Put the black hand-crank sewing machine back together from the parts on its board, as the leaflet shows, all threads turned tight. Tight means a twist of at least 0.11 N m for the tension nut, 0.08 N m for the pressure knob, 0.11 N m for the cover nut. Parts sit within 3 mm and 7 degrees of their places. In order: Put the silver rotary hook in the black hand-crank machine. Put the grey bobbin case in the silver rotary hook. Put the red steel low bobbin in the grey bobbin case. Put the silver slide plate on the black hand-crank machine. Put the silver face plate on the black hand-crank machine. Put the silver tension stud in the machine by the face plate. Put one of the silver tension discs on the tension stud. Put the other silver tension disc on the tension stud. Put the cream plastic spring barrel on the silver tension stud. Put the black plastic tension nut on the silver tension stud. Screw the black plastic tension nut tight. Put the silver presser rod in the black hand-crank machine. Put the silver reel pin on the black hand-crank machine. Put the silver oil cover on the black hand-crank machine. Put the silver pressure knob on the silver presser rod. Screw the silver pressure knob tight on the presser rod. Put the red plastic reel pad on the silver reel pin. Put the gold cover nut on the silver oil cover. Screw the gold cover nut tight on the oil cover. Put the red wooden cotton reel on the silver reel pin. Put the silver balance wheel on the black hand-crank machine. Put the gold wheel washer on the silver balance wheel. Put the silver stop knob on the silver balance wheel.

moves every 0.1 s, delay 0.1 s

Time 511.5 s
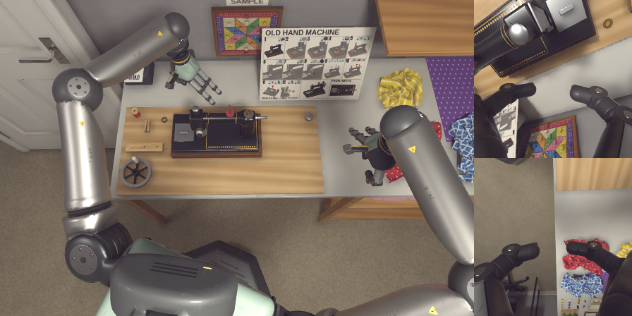C570 R585706316500600499495501600031t500475629i523602629m500523631r477603629e589625241 L456734399509599495412510546039t500529629i523398629m500473631r477401632e411649340

L445529510499476501500
L446528508500478501500r500496496
L444528506500480502500
L444528505500482503500
L445529503500483504500
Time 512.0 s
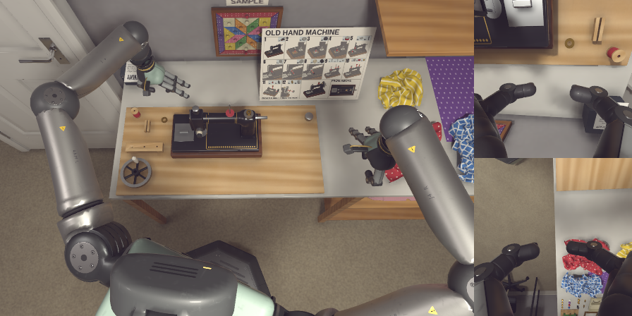C570 R585706316500600499495501600031t500475629i523602629m500523631r477603629e589625241 L426750405509600497401509506039t500529629i523398629m500473631r477402633e393660339

L445530502501484504500r500496496
L448531500502485504500
L451534499502485505500
L463536498501486504500
L477535498501488503500r500494494
